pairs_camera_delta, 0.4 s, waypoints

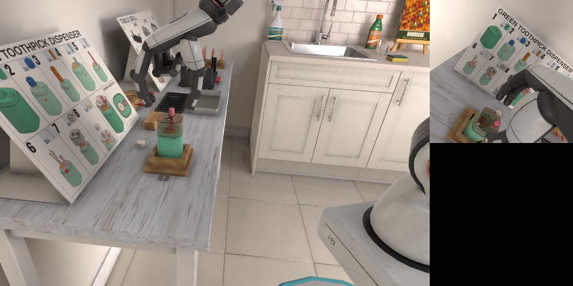R -100 -97 634, -9 87 48, -99 -11 1, 69, tips 22 21 177, 34 112 178, 9 111 178, -14 57 94, -30 55 84. Camera 1208, 6 -88 -48

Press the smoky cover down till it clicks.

position x=-1 y=-2 z=+0 rotation rx=-1.1 ry=-6.0 rz=-8.4 grip=-37 thumb thumb_x=+0 thumb_y=+18 thumb_z=+0 index index_x=+0 index_y=-20 index_z=+0 middle middle_x=+0 middle_y=-22 middle_z=+0 ring ring_x=+0 ring_y=+0 ring_z=+0 little little_x=+0 little_y=+0 little_z=+0
